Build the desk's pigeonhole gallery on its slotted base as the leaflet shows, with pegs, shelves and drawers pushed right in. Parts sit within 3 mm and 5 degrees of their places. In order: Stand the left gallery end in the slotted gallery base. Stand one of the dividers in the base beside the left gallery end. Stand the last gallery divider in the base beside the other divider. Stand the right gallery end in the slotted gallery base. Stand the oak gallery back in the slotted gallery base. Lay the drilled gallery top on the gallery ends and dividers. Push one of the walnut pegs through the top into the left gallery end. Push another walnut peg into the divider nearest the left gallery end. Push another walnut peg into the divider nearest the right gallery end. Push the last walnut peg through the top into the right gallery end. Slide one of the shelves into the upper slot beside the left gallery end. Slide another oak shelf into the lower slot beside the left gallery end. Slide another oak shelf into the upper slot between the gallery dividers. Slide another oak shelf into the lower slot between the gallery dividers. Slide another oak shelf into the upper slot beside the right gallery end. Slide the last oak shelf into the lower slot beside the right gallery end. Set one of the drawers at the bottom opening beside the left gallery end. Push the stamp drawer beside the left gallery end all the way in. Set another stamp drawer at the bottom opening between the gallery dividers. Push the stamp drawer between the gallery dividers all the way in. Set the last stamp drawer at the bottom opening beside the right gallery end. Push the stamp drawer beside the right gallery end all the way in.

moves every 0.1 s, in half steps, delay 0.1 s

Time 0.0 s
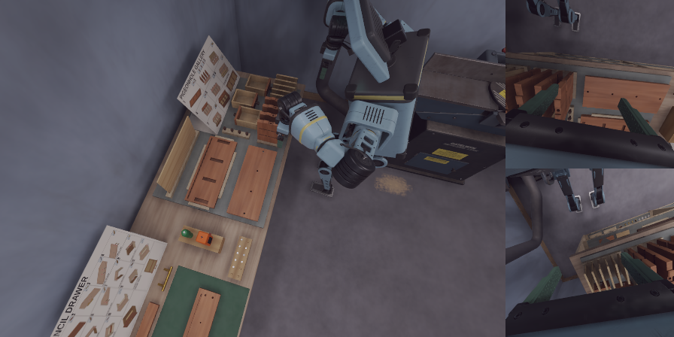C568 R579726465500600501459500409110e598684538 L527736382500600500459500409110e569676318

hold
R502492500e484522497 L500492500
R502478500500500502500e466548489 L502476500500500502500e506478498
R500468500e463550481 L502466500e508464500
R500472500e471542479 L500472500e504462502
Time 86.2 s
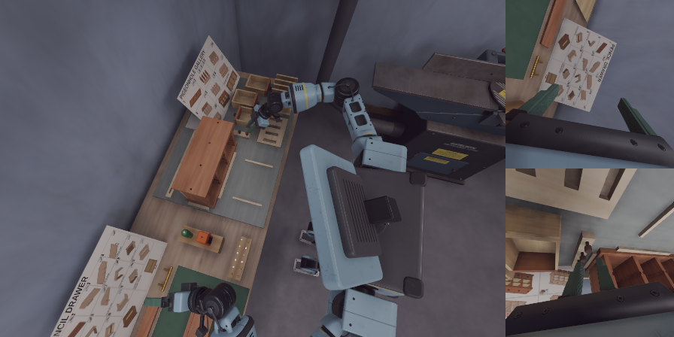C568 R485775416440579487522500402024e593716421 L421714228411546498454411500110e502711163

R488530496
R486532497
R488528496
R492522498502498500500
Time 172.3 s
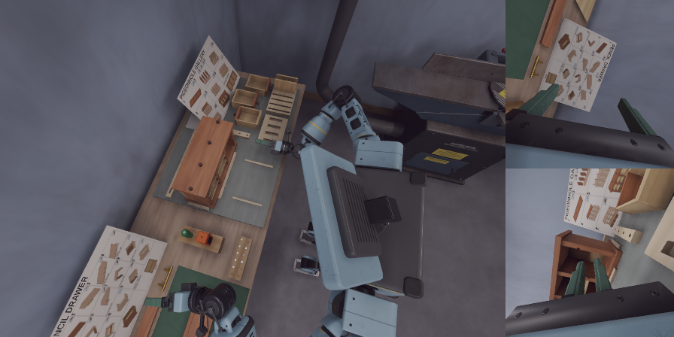C568 R496768397404499528513587547018e597727421 L421714228411546498454411500110e502711163

R565498584534500491500
R565498584534500489500
R565496584534502489500
R565496582534502491500
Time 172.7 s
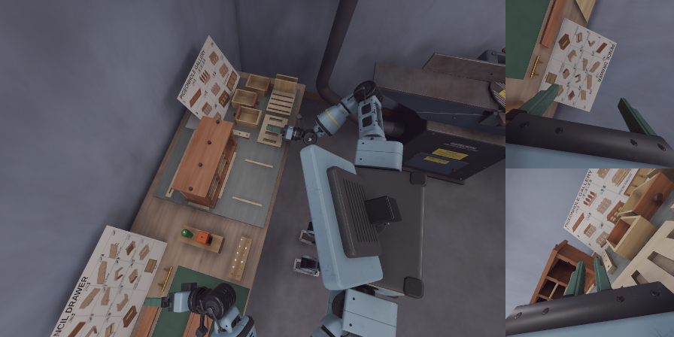C568 R511768416404500528520571568018e618720420 L421714228411546498454411500110e502711163

R565496584534500491500
R565498584534500491500e559480482
R565498584534500491500e551484480
R565496584534500491500e541484482
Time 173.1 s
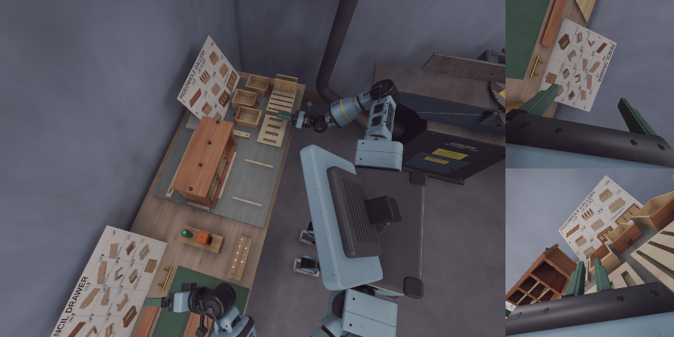C568 R526767434404500529525549584018e633714416 L421714228411546498454411500110e502711163

R567496584534500491500e533482485
R565496584534500491500e522488489
R565500584534502491500e516490491
R565500584532502491500e504494498
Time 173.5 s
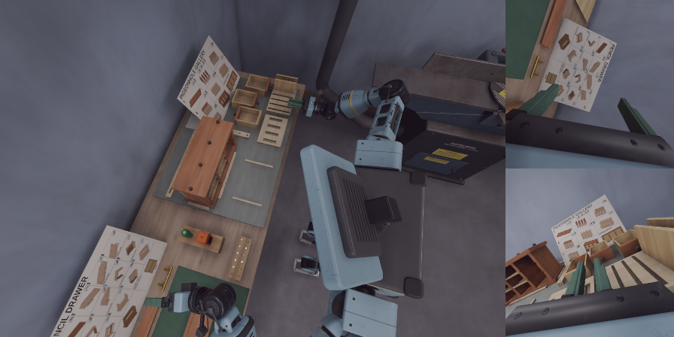C568 R541767453404500528528524593018e640711413 L421715228411546498454411500110e502711163

R561506584530500491500e492500504
R555520582526500493500e474512513
R539534573516502495500e461524519
R524542561508502498500
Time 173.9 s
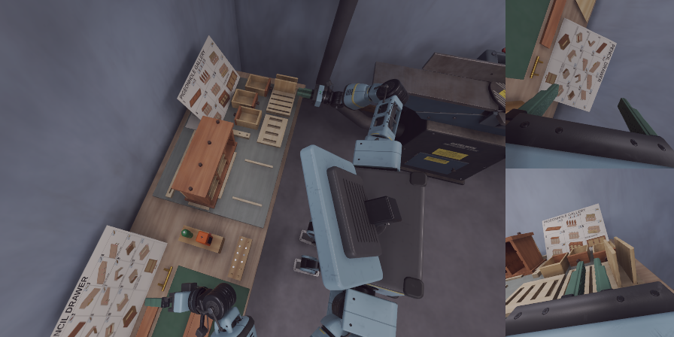C568 R554770471404500528528502596018e638712414 L421714228411546498454411500110e502711163

R514534542
R507522524
R505512514
R502508506
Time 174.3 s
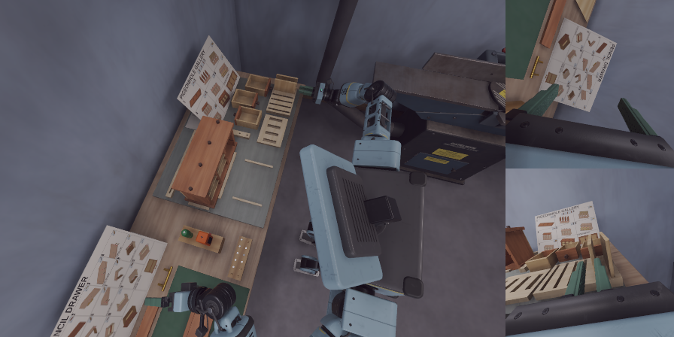C568 R557776479404500529529500596018e629717417 L421714228411546498454411500110e502711163

R500504504
hold
hold
hold
R494508502
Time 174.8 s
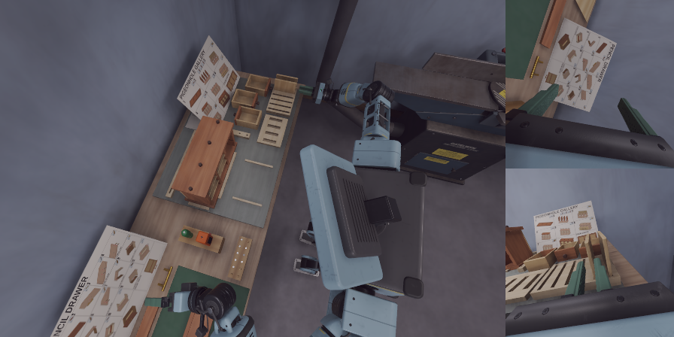C568 R557777480404500529529500596018e627718418 L421714228411546498454411500110e502711163

R484516507
R464518513500500498500
R451516518
R443510518
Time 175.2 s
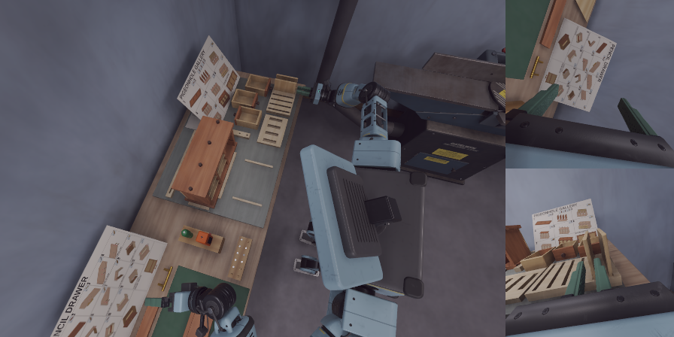C568 R553779481404500529529500596018e623720419 L421714228411546498454411500110e502711163

R443504516
R454500514
R472498509
R486498505
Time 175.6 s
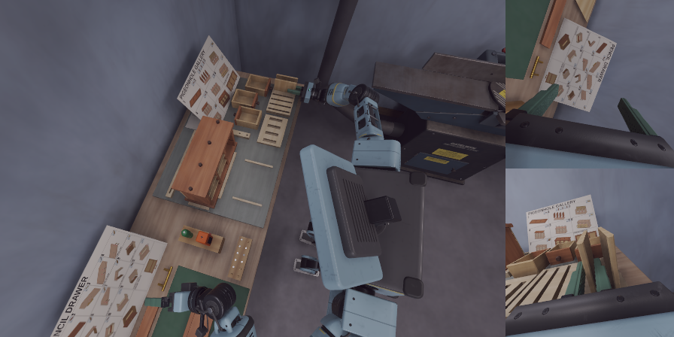C568 R541781485404500529529500596018e614724420 L421714228411546498454411500110e502711163

hold
R500500500
R502500500500500500483
hold
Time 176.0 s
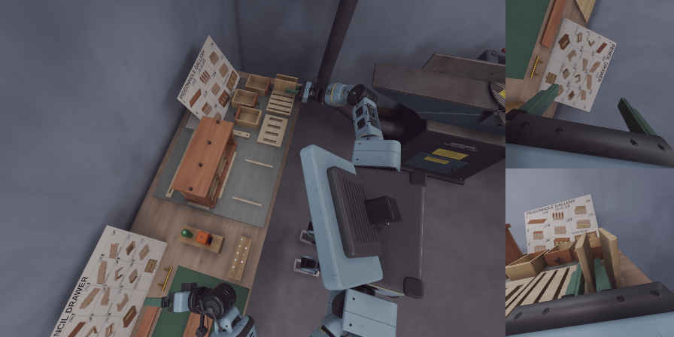C568 R539781485404500529529500596018e613725420 L421714228411546498454411500110e502711163

hold
hold
R500500500
R500488500
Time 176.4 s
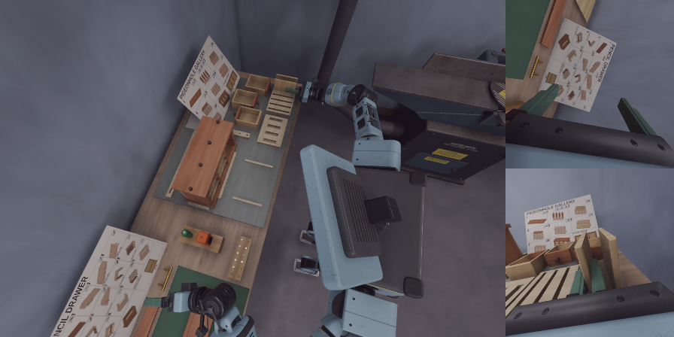C568 R540781485404500529529500596008e613725420 L421714228411546498454411500110e502711163

R500474500
R500456500
R498444496498500500500
R489444478490500502500
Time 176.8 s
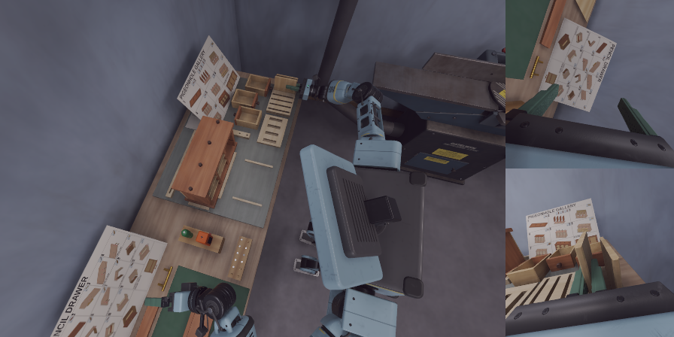C568 R539774486404501529529500596008e618722420 L421714228411546498454411500110e502711163

R478452457482498507500
R470468437472498509500
R463484425466500509500
R459492421464500511500
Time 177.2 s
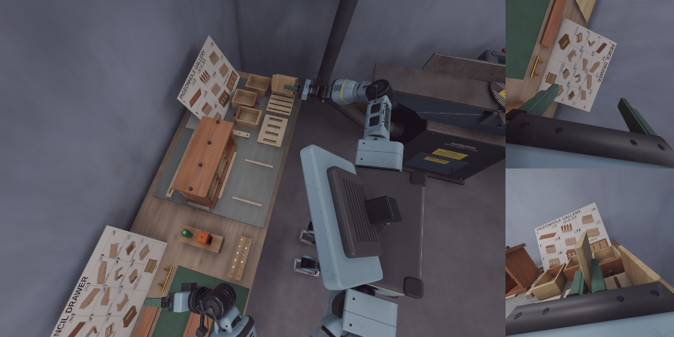C568 R534765475404501529529517594008e629716417 L421714228411546498454411500110e502711163

R459494421464500511500
R459494421464500511500
R459494419466498511500
R459496419466498511500e500506502
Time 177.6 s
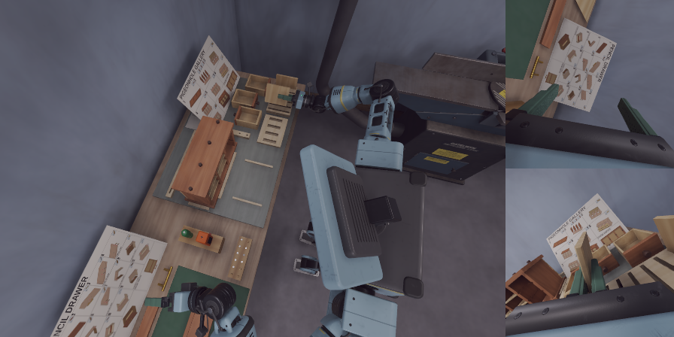C568 R525764457404501530527544585008e632714416 L421714228411546498454411500110e502711163

R459496421464500511500
R461494421464500511500
R461492421466500511500
R459496419464500509500
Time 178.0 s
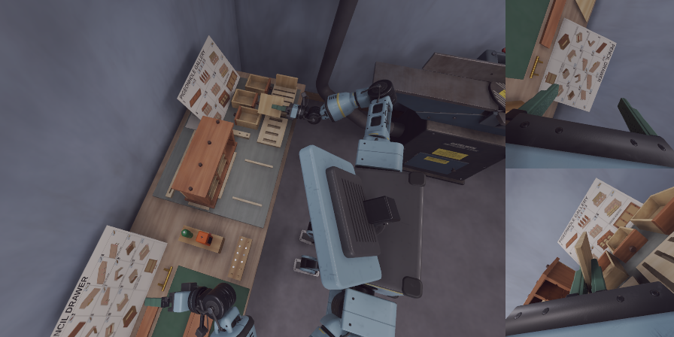C568 R516762440404500529522568570008e630716417 L421714228411546498454411500110e502711163

R459496419464498509500
R459494419464498511500
R459494421466500511500
R459494421466500511500
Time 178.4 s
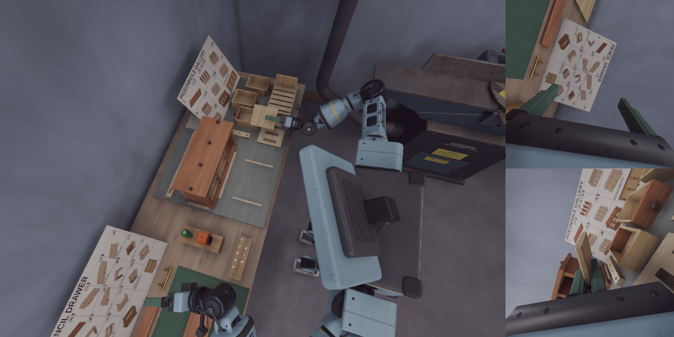C568 R507761422404500529515586549008e623718419 L421714228411546498454411500110e502711163

R459496421464500511500e438512510
R459496419464500509500e430508509
R459492419464500509500
R459496419464500511500
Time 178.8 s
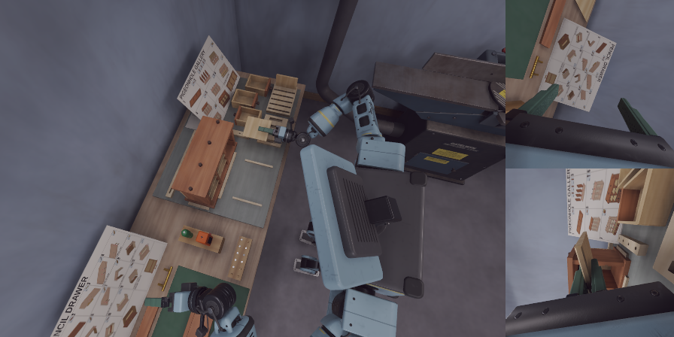C568 R498760404404501529508597524008e610720421 L421714228411546498454411500110e502711163

R459496421466500511500
R457498426476500507500
R458504436484500505500
R466506455e438514488
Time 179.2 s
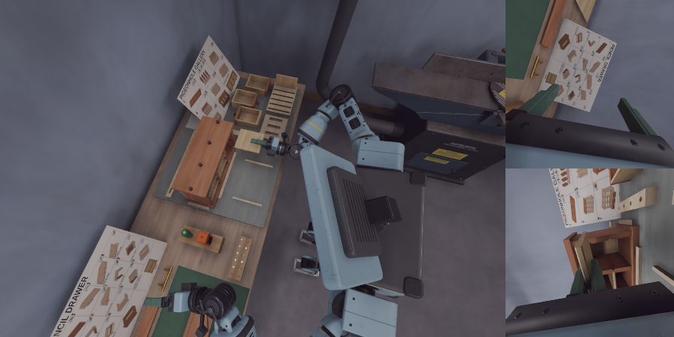C568 R488759387404501529501600502008e593725420 L421714228411546498454411500110e502711163

R477504471
R487500484500500500500
R494500492
hold
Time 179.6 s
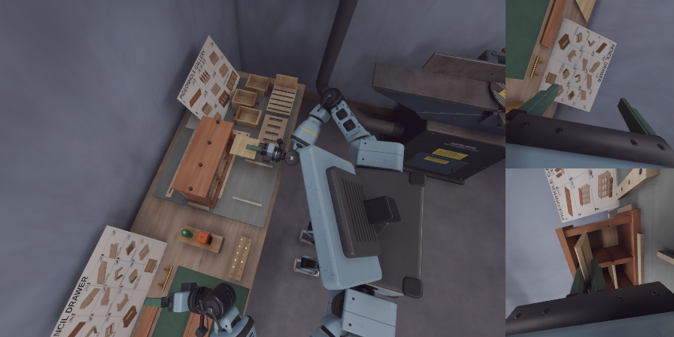C568 R484760382404501529501600500008e583727418 L421714228411546498454411500110e502711163

hold
hold
R494498502
R486498505
R482498505500500502500
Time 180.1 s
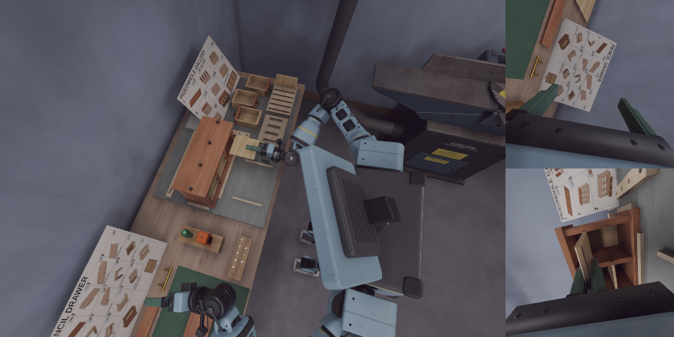C568 R483760382404501529501600500008e582728418 L421714228411546498454411500110e502711163

R482498505
R484500507
R486500505
R490500502
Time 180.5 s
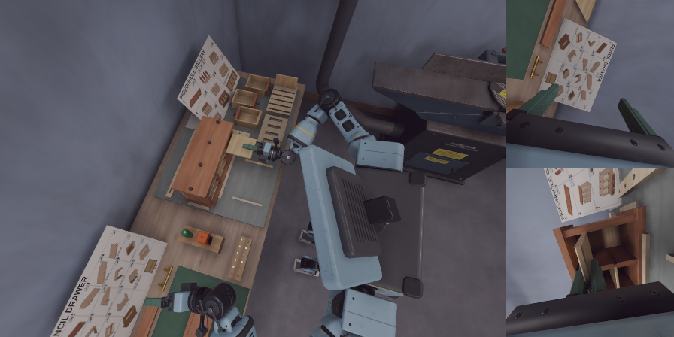C568 R479760383404500529500600500008e580728418 L421714228411546498454411500110e502711163

R492498502
hold
hold
hold
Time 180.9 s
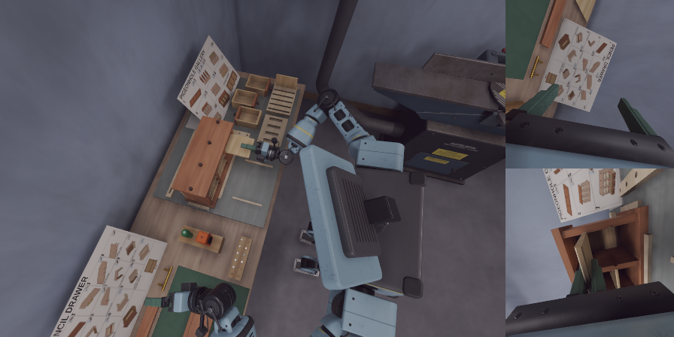C568 R477760383404500529500600500008e579728417 L421714228411546498454411500110e502711163

R492500502
R480500507
R464500511
R452500514e472494491
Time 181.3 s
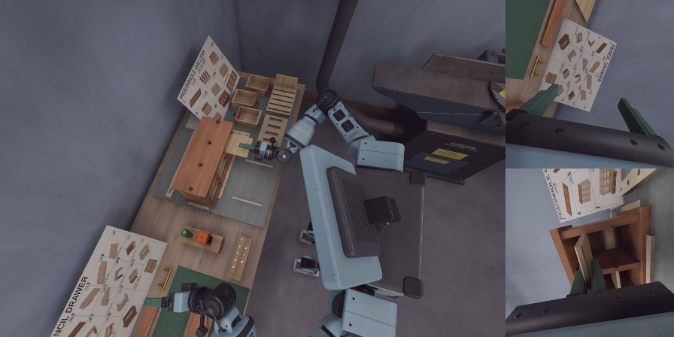C568 R474760384404500529500600500008e578728417 L421714228411546498454411500110e502711163

R449500516e465494487
R449500516e469498487
R449500516e469500487
R449500516
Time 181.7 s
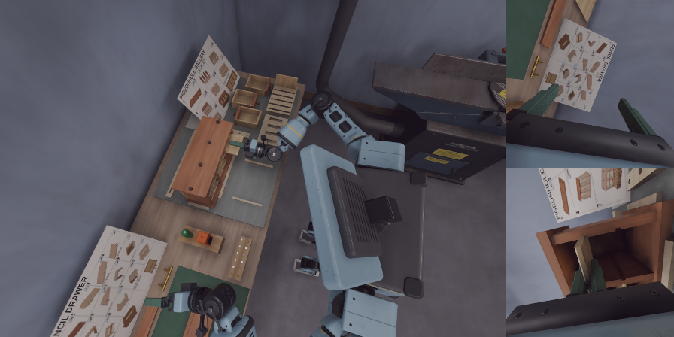C568 R463760388404500529500600500008e572727415 L421714228411546498454411500110e502711163

R453500516
R458500514
R468500511
R480500507
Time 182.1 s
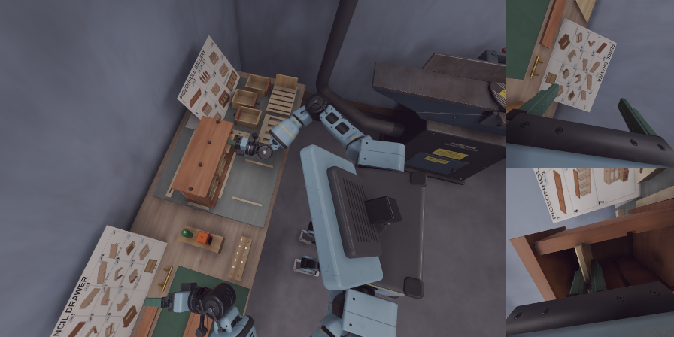C568 R453760391404500529500600500008e565728412 L421714228411546498454411500110e502711163

R488500504
R494500502
R498500502
hold
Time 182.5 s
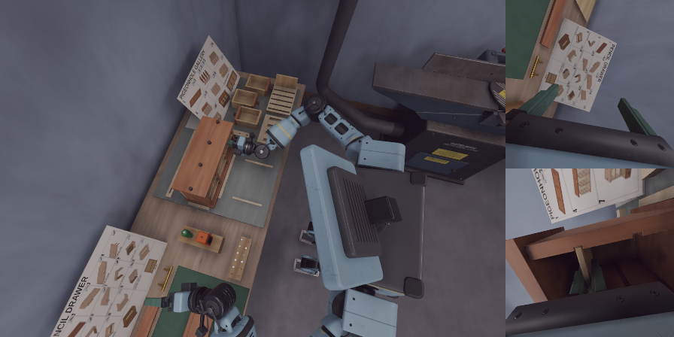C568 R450760392404500529500600500008e564728411 L421714228411546498454411500110e502711163

hold
R500500502500500500510
hold
hold
hold
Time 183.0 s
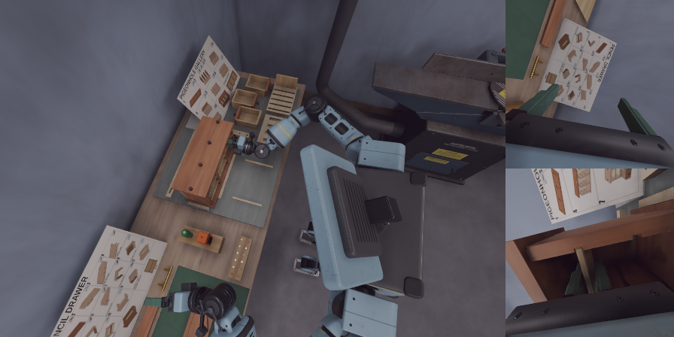C568 R450760392404500529500600500018e564728411 L421714228411546498454411500110e502711163

R506500496
R518500493
R540500488e520494511
R563500480e535494519
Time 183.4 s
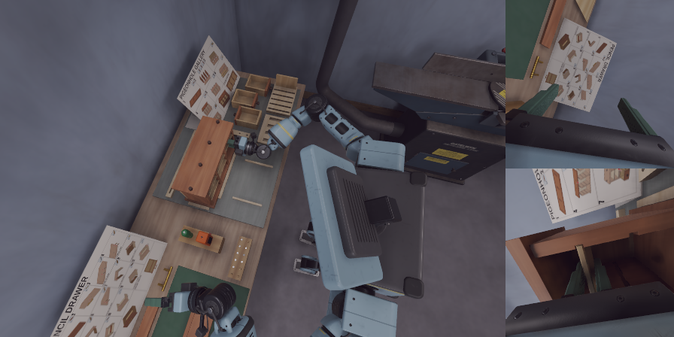C568 R453760391404500529500600500018e565728411 L421714228411546498454411500110e502711163

R583500485e551496524
R598502500e571496527
R599500522508500498500e585490529
R592502547520500495500e593484527
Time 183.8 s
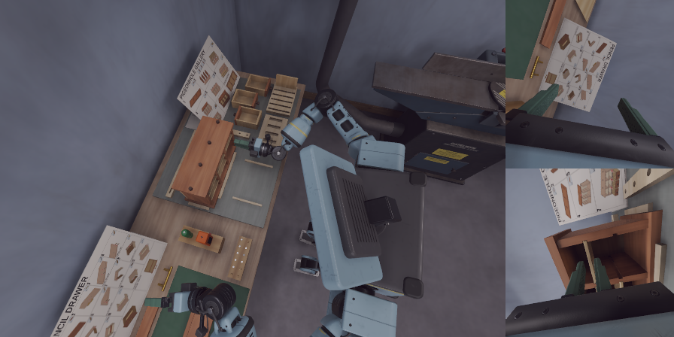C568 R472760389404500529500600501018e576727417 L421714228411546498454411500110e502711163

R578504563528500493500
R569502571534500491500
R567504572536500489500
R567506574536500489500
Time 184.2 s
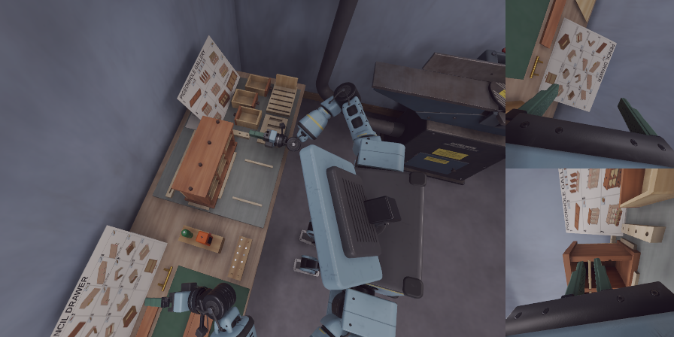C568 R489761403404500529507597523018e597723421 L421714228411546498454411500110e502711163

R565506574536500489500
R565504574536500489500
R565502574536500491500
R565504572538500491500
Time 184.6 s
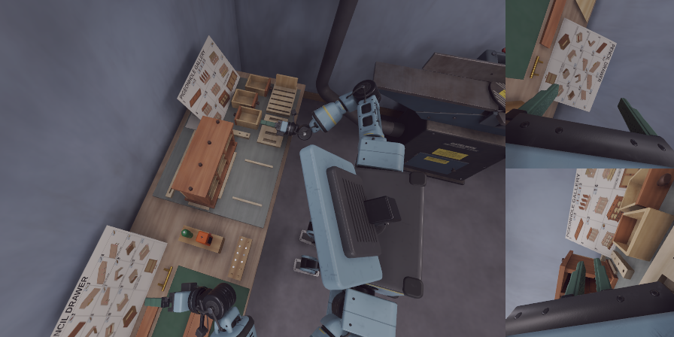C568 R504762420404500529515586549018e616719420 L421714228411546498454411500110e502711163

R565506572536500489500
R565504574536500489500
R565504574536500489500e553492484
R565504572536500491500
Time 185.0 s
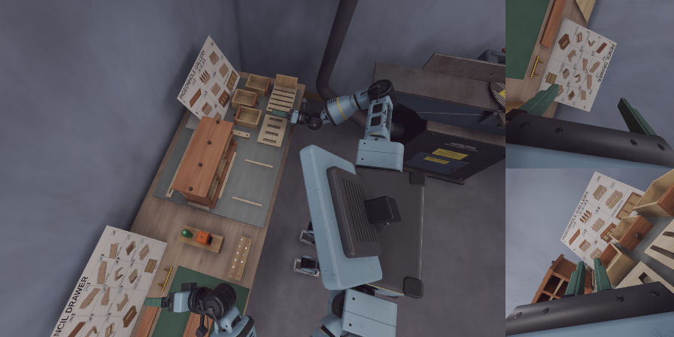C568 R519763436404500529522568570018e630715417 L421714228411546498454411500110e502711163

R565504572536500491500
R565506574536500489500
R563502574536500489500
R565504572536500489500
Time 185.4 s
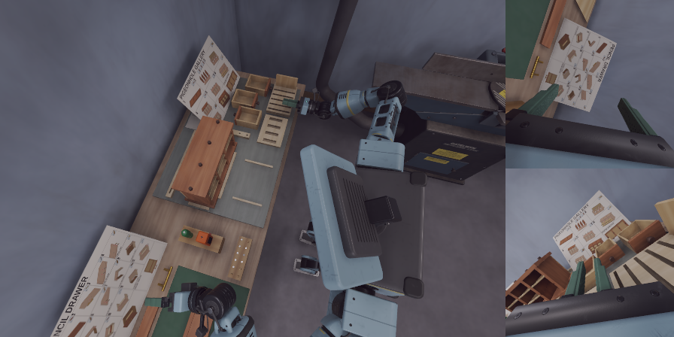C568 R533764452404500529526544586018e639713413 L421715228411546498454411500110e502711163

R565504572536500491500
R565504572536502491500
R563510574534502489500e494508504
R561518578532500491500
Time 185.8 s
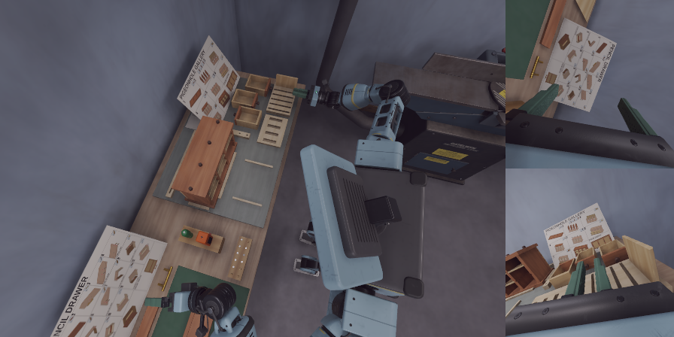C568 R548765468404500529529516594018e640712413 L421714228411546498454411500110e502711163

R553528578526500493500
R539542571514502495500
R522542553506502498500
R509530534
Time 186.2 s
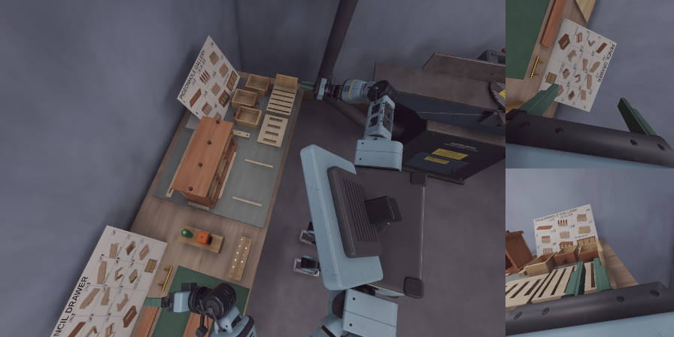C568 R558773484404501529529500596018e631716417 L421714228411546498454411500110e502711163

R505518520
R504512512
R502506506
hold
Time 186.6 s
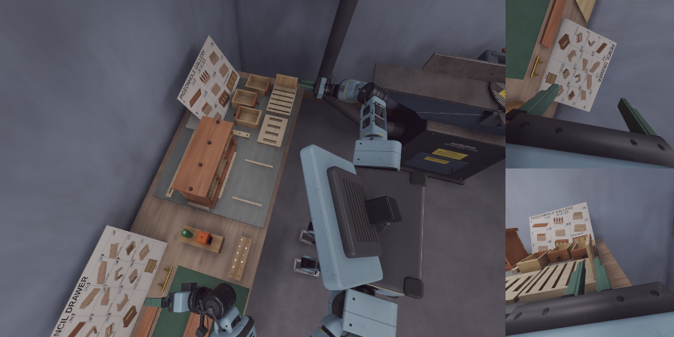C568 R560776488404501529529500596018e623721419 L421714228411546498454411500110e502711163

hold
R492508504
R482516509
R464520511e468530505
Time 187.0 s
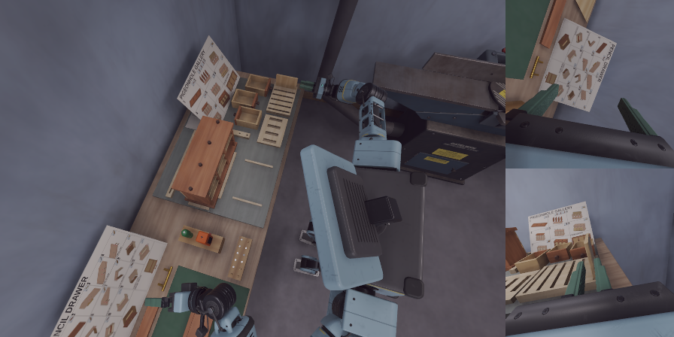C568 R558777488404500529529500596018e621721419 L421714228411546498454411500110e502711163

R451520518
R445514518
R441502518
R454500514
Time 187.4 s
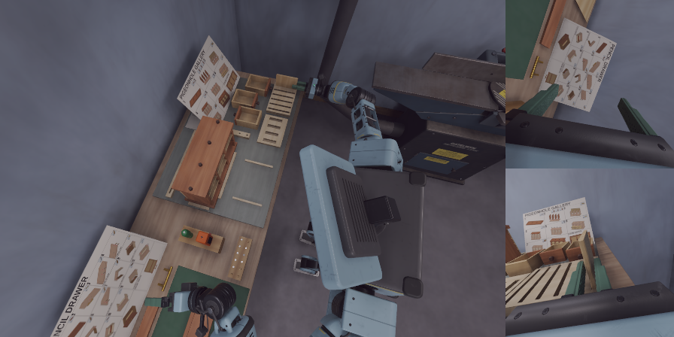C568 R548781492404500529529500596018e613728420 L421714228411546498454411500110e502711163

R470500509
R488500506
hold
R500500500
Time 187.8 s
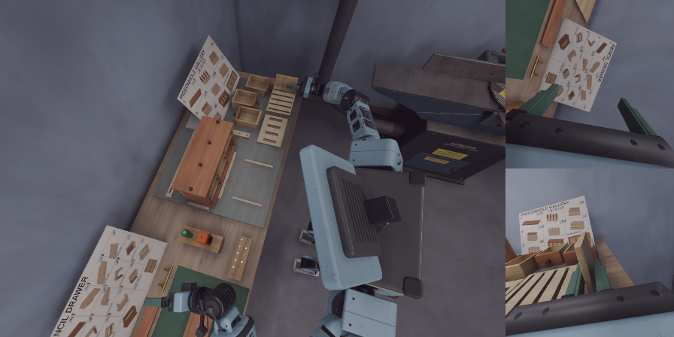C568 R542781494404500529529500596018e608731420 L421714228411546498454411500110e502711163

R500500500500500500483
hold
hold
hold
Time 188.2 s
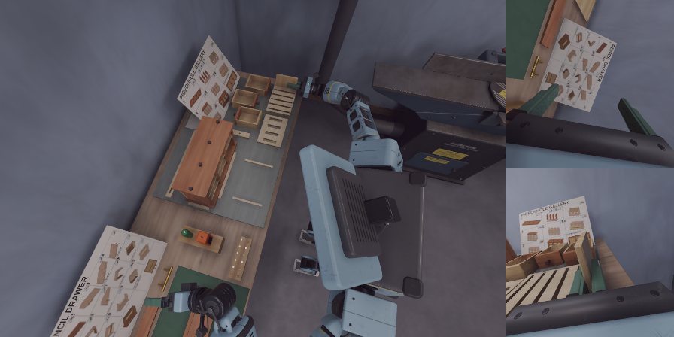C568 R542781494404500529529500596008e608731420 L421714228411546498454411500110e502711163

R500498500
R500488500
R500474500
R500454498
R498442496498500500500
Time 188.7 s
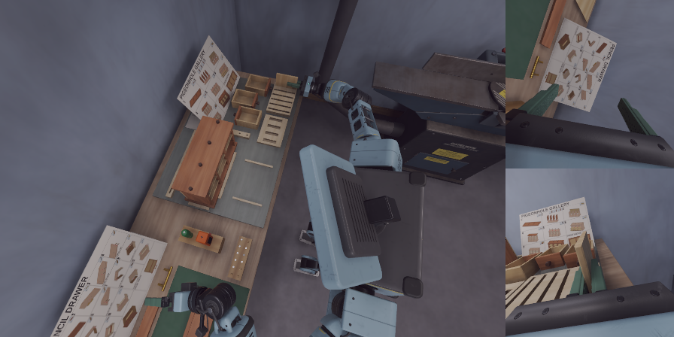C568 R542778494404501530530500596008e610729420 L421714228411546498454411500110e502711163

R489446476490500502500
R476458451480498507500
R465476429472498509500
R459494417466498511500
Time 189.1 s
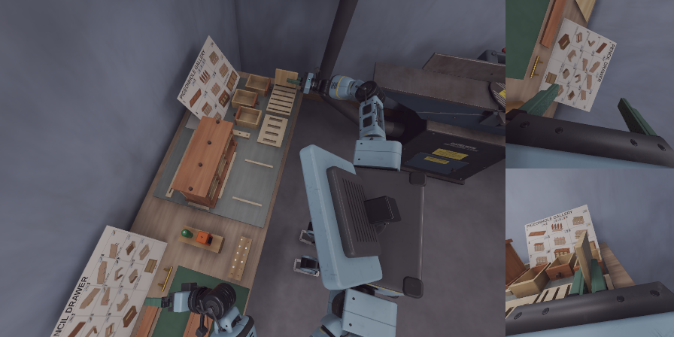C568 R539767489405501530530508595008e622719419 L421714228411546498454411500110e502711163

R457504414464500511500
R457506414464500511500
R459504413464498511500
R459504413464498511500
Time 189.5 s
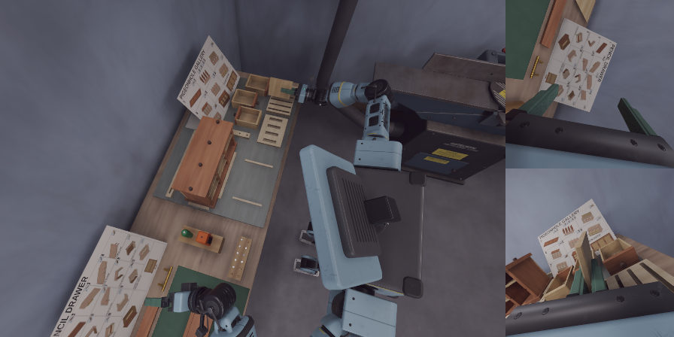C568 R530767470405500530528535589008e628716418 L421714228411546498454411500110e502711163

R457506414464500511500
R457506414466500511500
R457506414466498511500
R457504414464498511500
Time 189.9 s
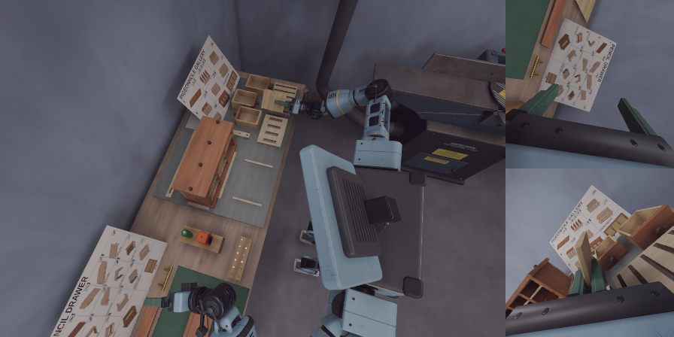C568 R520768451405500530524560576008e627716418 L421714228411546498454411500110e502711163

R457504414464500509500
R457504414464500509500
R457506414464500511500
R457506414464500511500
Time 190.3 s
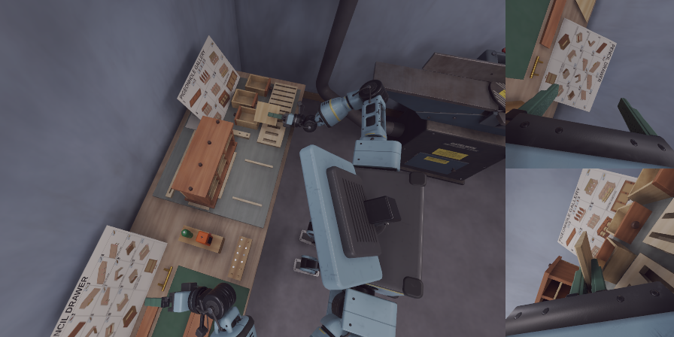C568 R511769431404501529518580557008e622718419 L421714228411546498454411500110e502711163

R457504414464500511500e442518508
R457504414464500511500e434516506
R457502414466500511500
R457508414466500509500
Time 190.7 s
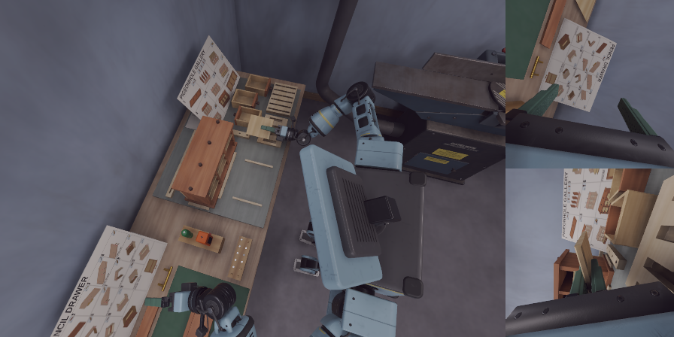C568 R501770412404500529510594533008e609723421 L421714228411546498454411500110e502711163

R457508414464500511500
R457506414466500511500
R457510424476500507500e421530485
R458516438486500505500e427526483
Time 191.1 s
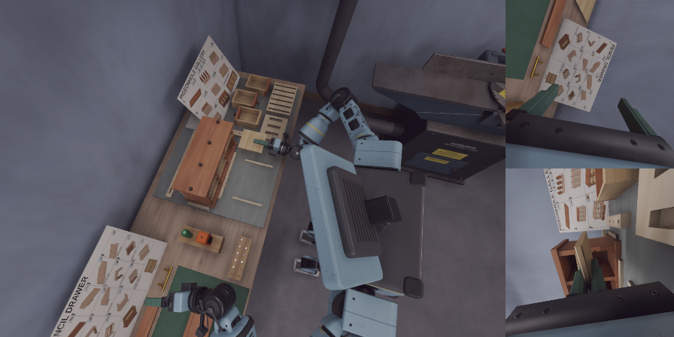C568 R491771393404500530502600507008e593730420 L421714228411546498454411500110e502711163

R466514457e447522484
R479510473
R489506486
R494504492
